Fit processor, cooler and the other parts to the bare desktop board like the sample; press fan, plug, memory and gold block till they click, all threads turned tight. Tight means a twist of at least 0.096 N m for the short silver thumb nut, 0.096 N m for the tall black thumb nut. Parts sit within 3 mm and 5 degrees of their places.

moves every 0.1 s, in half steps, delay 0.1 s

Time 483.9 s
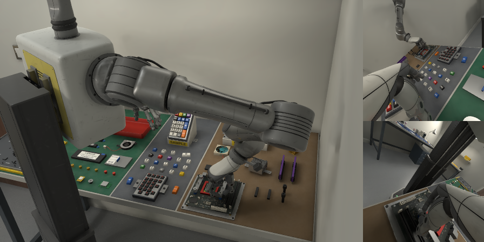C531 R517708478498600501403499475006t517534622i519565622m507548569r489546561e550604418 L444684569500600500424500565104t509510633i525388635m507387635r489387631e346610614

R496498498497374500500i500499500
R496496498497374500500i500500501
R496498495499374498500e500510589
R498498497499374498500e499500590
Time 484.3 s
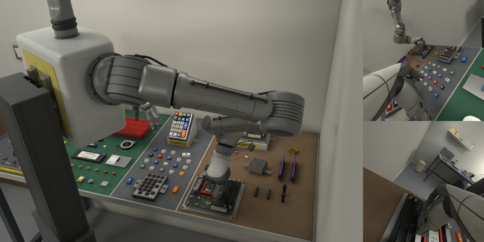C531 R516708477499600499458498409006t517534622i519564623m507548569r489546561e552607437 L444684570500600500424500565104t509510633i525388635m507387635r489387631e346610614

R498498497499374498500i500501500m500499502r500499501e497494584
R498498497499374498500t501503500i500498501m500499511r500498510
R498500497499376498500t501504500i500497501m500499511r500498510
R496498495499402498500t500499500i500496500
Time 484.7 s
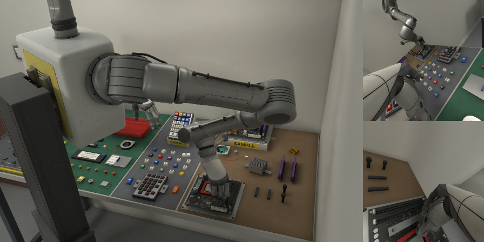C531 R517708477501600499552498414003t517536622i519563624m507547578r489544570e552606454 L444684570500600500424500565104t509510633i525388635m507387635r489387631e346610614

R496498495499448498500i501495500
R496500495500484500500t500505499i501495498m500501500r500500499
Rt501512497i502490495m500500497r500500497
Rt501516495i502486492r500500497
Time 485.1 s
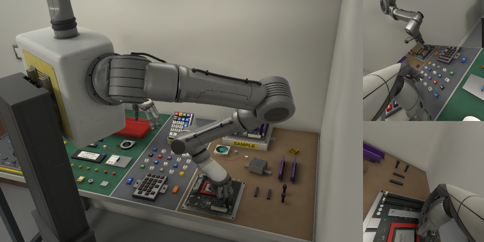C531 R517708477502600499570498429002t517536622i519561624m507547580r489544571e551606457 L444684570500600500424500565104t509510633i525388635m507387635r489387631e346610614

R499498498500526500500t501514495m500500496r500500497
R499498498500572500500t501514495i503486492m500500497r500500497
R499500498500608500500t501514495m500500497r500500497
R500498500500622500500t501514495m500500497r500500497
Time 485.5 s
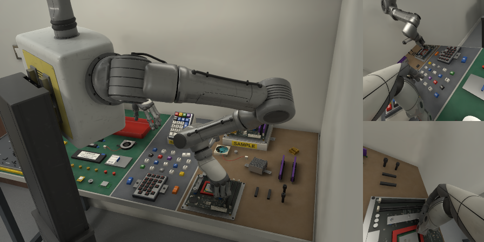C531 R516708477501600498544498410000t518538622i519561623m507547575r489544567e551607455 L444684570501600500424501565104t509510633i525388635m507387635r489387631e346610614

R500498500500624500500t501514495m500500497r500501497
R500498500500624500500t501514495m500500497r500501497
R502498499501626502500t501514495m500500497r500501497
R502498499501626502500t501514495i502487493m500500497
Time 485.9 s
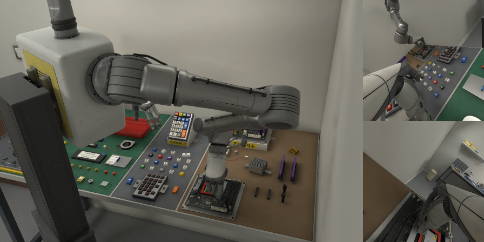C531 R516708478500600498450498413000t518537622i520561623m507547571r489545562e553606440 L444684570501600500424501565104t509510633i525388635m507387635r489387631e346609614

R503498498501624502500t501515495m500501498r500501498
R503498498503624500500t501515495m500501498e493482401
R503498498503624500500t501514495m500501499r500501499
R503498498503626500500t501514495
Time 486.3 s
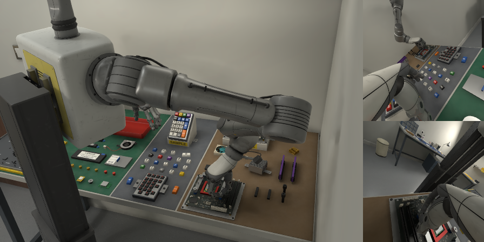C531 R516708478499600499402499482000t518538622i521561623m507548568r489546560e551603421 L444684570501600500424501565104t509510633i525388635m507387635r489387631e346610614

R504498495503624500500t501514495e474476396
R504500495503622500500t501514495
R504500495502614499500t501514494
R502500493503598500500t501513495i501486493e452512406
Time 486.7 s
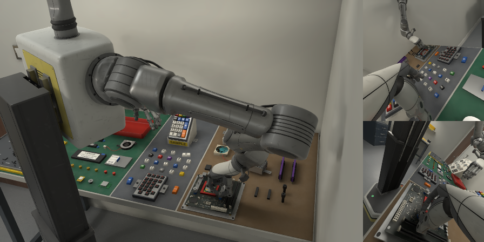C531 R517708478499600500416499554000t518539622i520562624m507548568r489546560e547599406 L444684570501600500424500565104t509510633i525388635m507387635r489387631e346609614

R501498494503586500500t501512495
R498498494504582499500t501513495
R496498495503582498500t501513495e401578401
R496498495503584498500t501513495i503485492e392584413
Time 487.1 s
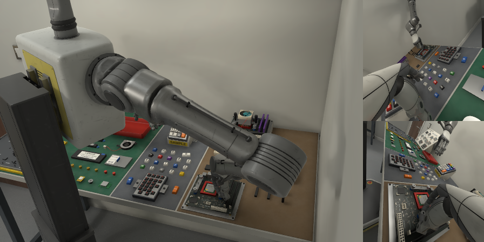C531 R517708478499600501462499592000t518539622i519562624m507548568r489546560e535606386 L444684570501600500424501565104t509510633i525388635m507387635r489387631e346610614

R498500497503590498500t501513495i503485493
R496500498503604498500t501513495i503485492e327638435
R498498497502616496500t501514495
R499498496501624494500t501514495i502486493
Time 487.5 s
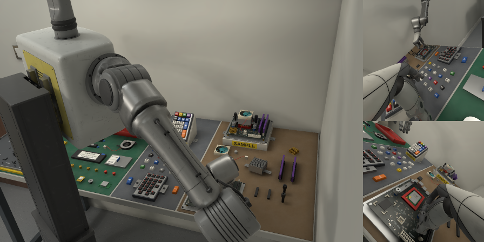C531 R517708478499600502527499596000t518538622i519561624m507548568r489546560e510626371 L444684569500600500424500565104t509510633i525388635m507387635r489387631e346610614

R499498496499626496500t501514495e285658558
R496498495498628497500t501514495
R498500497498626497500t501514495e330622636
R498500497498626497500t501514494
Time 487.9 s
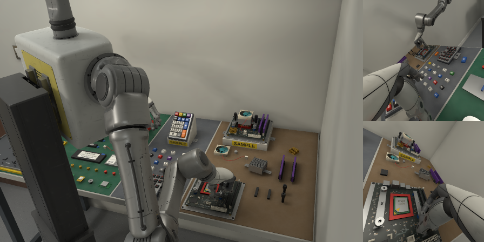C531 R517708477501600501591499541000t518538622i519561624m507548568r489546560e468657379 L444684570501600500424500565104t509510633i525388635m507387635r489387631e346609614

R498498497499624498500t501514494e407574664
R496498498497620500500t501515494e465552652
R496498498497602500500t500509497i501492496e490536629
R499498498497564500500t500502500i500498500
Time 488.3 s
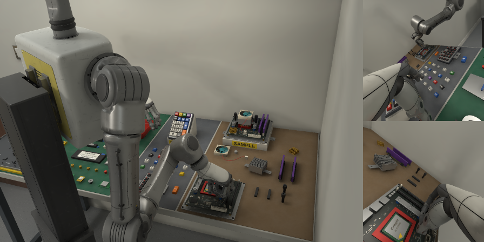C531 R517708477502600500591499459001t518538622i519561624m507548568r489546560e448673410 L443684570501600500424501565104t509510633i525388635m507387635r489387631e346610614

R499498498497510500500t500499500i500501500
R500498497499444498500
R502500496499398498500t500500499i500500499e561460352
R501500494500378500500t500499500i500500499
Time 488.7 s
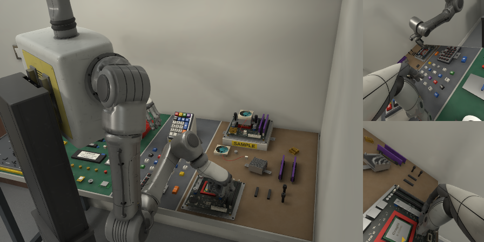C531 R517708477502600499594497466004t517536622i519563624m507548568r489546560e448674414 L443684570501600500424501565104t509510633i525388635m507387635r489387631e346610614

R502500496501376502500t500498500i500502500e615412332
R502498499503374500500t500497500i500503500
R498498501503374500500t500499500i500502500e660370374
R498496501502374503500i499502500m500499505r500498505
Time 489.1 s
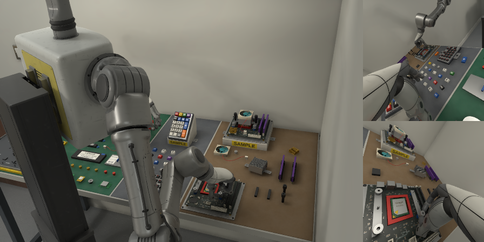C531 R517709477503600500587498550008t517533622i519565624m507548568r489546560e470658381 L444684569501600500424500565104t509510633i525388635m507387635r489387631e346610614

R498496501502376503500t500501500m500498508r500497507
R498496501502378503500t500501500i500501500m500498508r500498508
R499498498502384503500m500500506r500500506
R502496496502398503500m500500502e657364559
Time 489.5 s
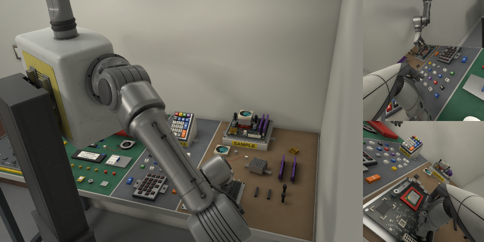C531 R517709478502600501518499598006t517534622i518567624m507546576r489543568e506630370 L444684569500600500424500565104t509510633i525388635m507387635r489387631e346610614

R503494498501410504500m500501502r500500502e626392574
R500494500500418503500m500501502e612404589
R499496498501422502500e602414604
R500496497500426500500e590422610
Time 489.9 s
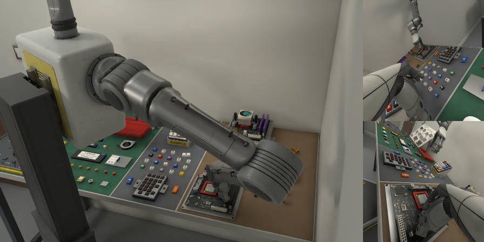C531 R517709478500600502457498590007t517534622i518567624m507547579r489544571e533608384 L444684569500600500424500565104t509510633i525388635m507387635r489387631e346610614

R498496501498426501500e571444604
R497494502496412501500
R494494502497394502500
R493494500498380504500i500499499
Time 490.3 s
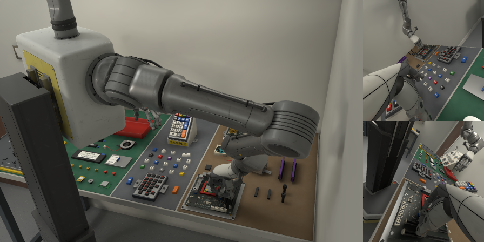C531 R517709477500600502415499553007t517534622i518568624m507547580r489543571e547596403 L444684570500600500424500565104t509510633i525388635m507387635r489387631e346610614

R493496500497376502500
R494496502498376501500e524522614
R497498502497374500500
R497498500497374500500
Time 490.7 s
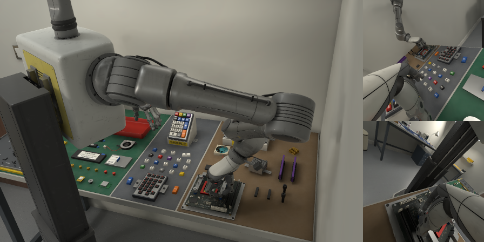C531 R517708477498600501404498470007t517534622i518567623m507547580r489543571e552600422 L444684569500600500424500565104t509510633i525388635m507387635r489387631e346610614

R497498500496374498500e506514610
R496498498498374497500
R499498498499374498500
R499498498499376498500e493506582
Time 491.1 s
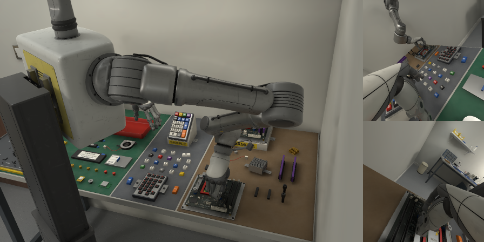C531 R516708477499600499462499408007t517534622i518567623m507547580r489544571e554603442 L444684570500600500424500565104t509510633i525388635m507387635r489387631e346610614

R499498498499376498500
R498498497499374498500i500496500
R498498497500376497500
R499498498500410497500i501496500
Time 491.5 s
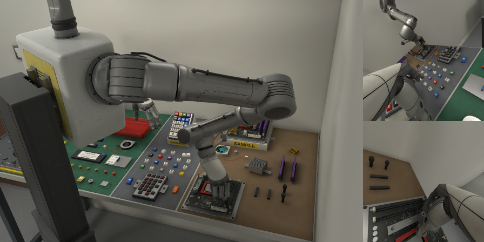C531 R516708477500600498546498411006t517534622i518565623m507547580r489544571e552604456 L444684570500600500424500565104t509510633i525388635m507387635r489387631e346610614

R499498498500456497500i501495500
R499500498500488500500
Rt500501500i500499500
Rt501507498i501494496m500500499r500500499
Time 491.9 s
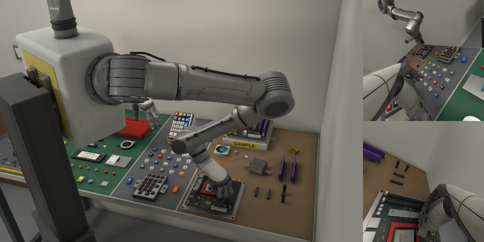C531 R517708477501600498570498429004t517534622i519562624m507547580r489544571e551604460 L444684570500600500424500565104t509510633i525388635m507387635r489387631e346609614

Rt501512496i502489494m500500496r500500497
R499500498500534500500t501514495i502487493
R499498498500582500500t501512496m500500497r500500497
R497498500500614500500t501513496i502487494m500500497r500500497
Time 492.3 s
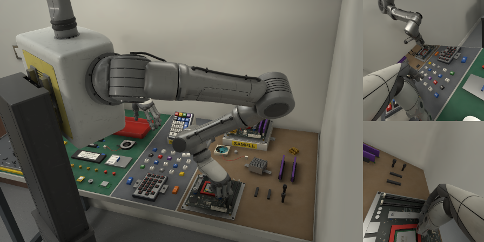C531 R516708477501600498558498419001t518537621i519561623m507547576r489544568e551604459 L444684570501600500424501565104t509510633i525388635m507387635r489387631e346610614

R498498501500624500500t501513496m500500497r500500497
R500498500500626500500t501513496m500500497r500500497
R500498500500626500500t501513495m500500497r500501497
R502498499501624502500t501513495i503487493m500500497r500501497
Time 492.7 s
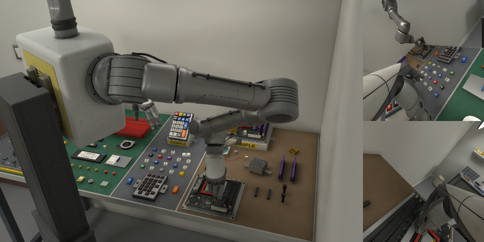C531 R516708477500600498477498403001t517537622i519561623m507548572r489544564e553604450 L444684570501600500424501565104t509510633i525388635m507387635r489387631e346609614

R503498500501624502500t501513495m500500497
R502498499501626502500t500513496m500501497r500501498e498486405
R503498498501626502500t501513496
R505498496503626500500t501513495r500501499
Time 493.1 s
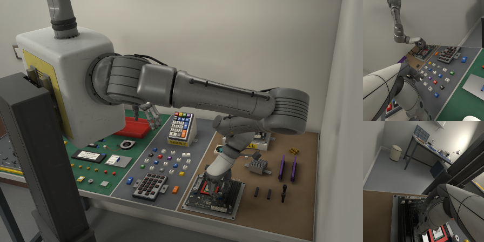C531 R516708478499600499411498455001t517537622i522560623m507548568r489545561e553602432 L444684570501600500424501565104t509510633i525388635m507387635r489387631e346609614

R504500495503624500500t501513495r500501499e480482394
R504500495503624500500t501513495
R505500494502622499500t501513495
R504500492502610499500t501512496
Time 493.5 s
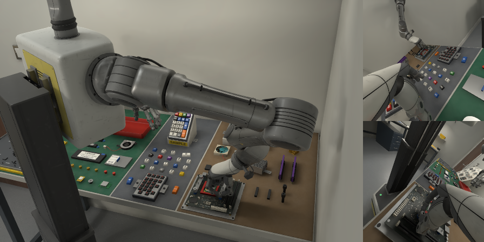C531 R517708478499600500408499539001t518538621i522561623m507549568r489546560e550598411 L444684570501600500424501565104t509510633i525388635m507387635r489387631e346609614

R501498494503590500500e456512409
R499498496504578502500
R498500494503576500500
R498498494504580499500e399582395
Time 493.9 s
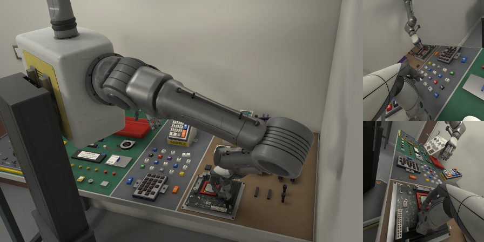C531 R517708478499600500449499586001t518538622i522562624m507549568r489546560e541601393 L444684570501600500424501565104t509510633i525388635m507387635r489387631e346610614

R498498494503584498500e390588407
R496500495503590498500e375600420
R496500498503602498500
R498498497502616496500e311652457
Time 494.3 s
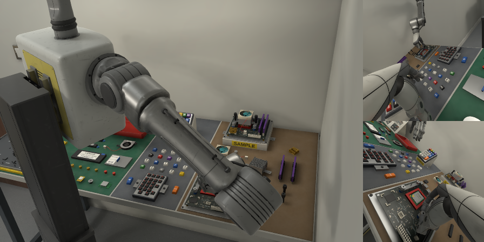C531 R517708478499600501506499600001t518538622i522561623m507549568r489546560e521617375 L444684569500600500424500565104t509510633i525388635m507387635r489387631e346610614

R498498494500624497500
R496498495500626497500
R496500495499626496500e306648587
R496500495498626497500
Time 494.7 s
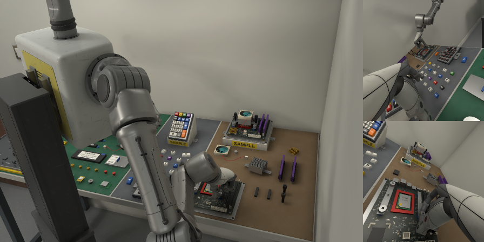C531 R517708477501600502585498553001t518537622i522561623m507549568r489546560e473655377 L444684569501600500424500565104t509510633i525388635m507387635r489387631e346610614

R498498497498626497500e355610655
R496498498499626498500t503513495
R496498498497622500500e412566678
R497498500497606500500t502509497i500492496
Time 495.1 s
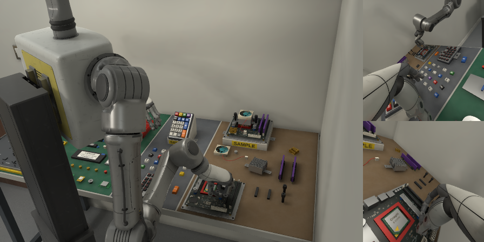C531 R517708477502600501598498480001t517537622i522560623m507549568r489546560e452670400 L444684570501600500424500565104t509510633i525388635m507387635r489387631e346610614

R497498500497566500500t501502499i500498499
R497498500497516500500t500499500i500501500
R499498498497454500500e526488434
R499498496499406498500t500499500i500500499
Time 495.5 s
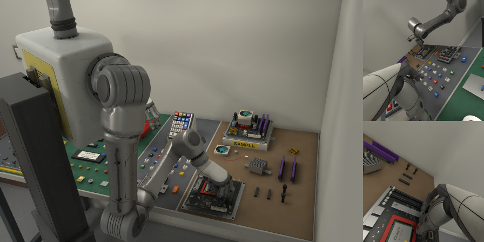C531 R517708477502600499589498455004t517536622i521563624m507549568r489546560e446674416 L444684570501600500424501565104t509510633i525388635m507387635r489387631e346610614

R501498494500384500500t500499500i500500499e579446329
R499498496501380502500t499496500i500503500
R500498497501380502500t499495500i499506500m500499505r500498504e628404343
R500498500503378500500t499497500i497507500m500498508r500499506
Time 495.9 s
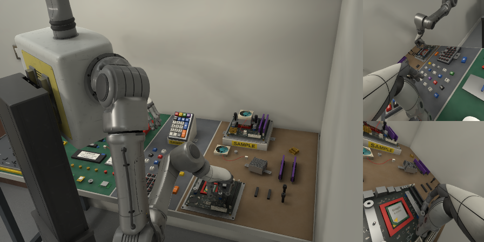C531 R517708477502600499597498525008t517533622i521565624m507548568r489546560e458666392 L443684569501600500424501565104t509510633i525388635m507387635r489387631e346610614

R500498500503378500500t500500501i497504500m500498508r500499506e672364392
R499498498502378503500t500501500i498500500m499500506r500499506
R500498497502380503500t500501500m499501504r500499505
R502496499502382503500m500501503r500499504
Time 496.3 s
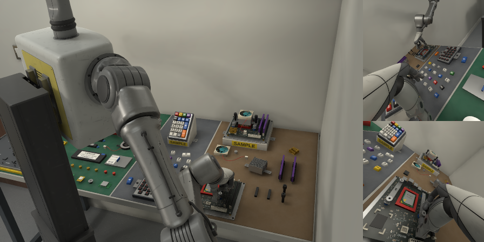C531 R517708477502600501545498589010t517532622i518570624m507547578r489544568e491641370 L444684569501600500424500565104t509510633i525388635m507387635r489387631e346610614

R503496498502392503500m500500502e672356550
R505496496500400503500e647376573
R503496498500410503500e621400585
R502494499500418503500e607412596
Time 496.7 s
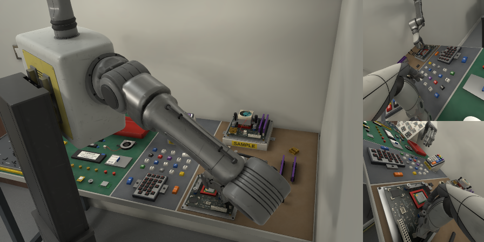C531 R517709477501600502472499596010t517532622i518569624m507547580r489543571e525614378 L444684570500600500424500565104t509510633i525388635m507387635r489387631e346610614

R500494500500422503500e590428600
R500496500498416501500
R495496504498404501500
R494494505497394502500
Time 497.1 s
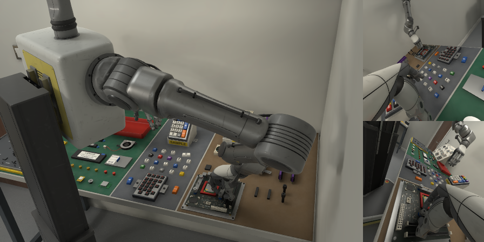C531 R518709477500600502425499566010t517532622i518570624m507547580r489543571e543600396 L444684569500600500424500565104t509510633i525388635m507387635r489387631e346610614

R494494502497386502500
R494496502497382502500
R495498504497380502500e525526613
R497498502497378500500
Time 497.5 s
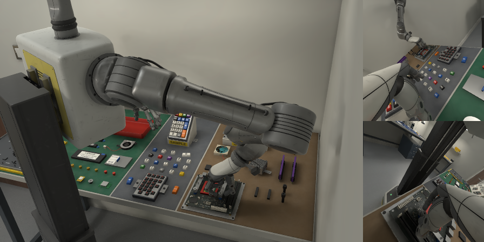C531 R517708477498600501400498492010t517532622i518569624m507547580r489543571e549602413 L444684569500600500424500565104t509510633i525388635m507387635r489387631e346610614

R497496502497378500500
R496496501497378500500e508514603
R496498498499378498500
R498498497498378497500
